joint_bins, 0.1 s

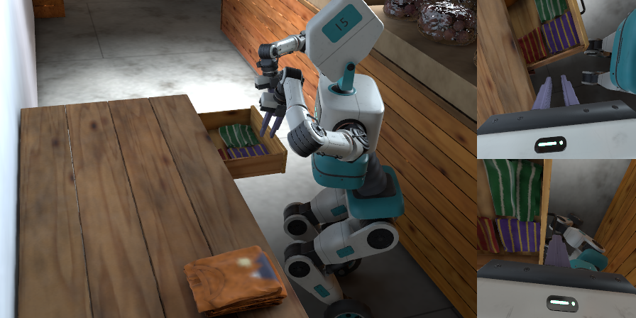R joints 120 68 -102 127 -57 95 -51, 287 -238 817, -21 14 -97, -92 -37 14, 0. L joints 128 48 -86 129 -62 83 5, 323 104 911, 22 -24 -95, -96 -20 -18, 25. Torso joints 142. Base. Camera 375 1807 1864, 2 -85 -53, -100 -6 6

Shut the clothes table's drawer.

125 132 126 134 126 127 130 0 128 128 128 128 128 128 128 50 128 128 128 128
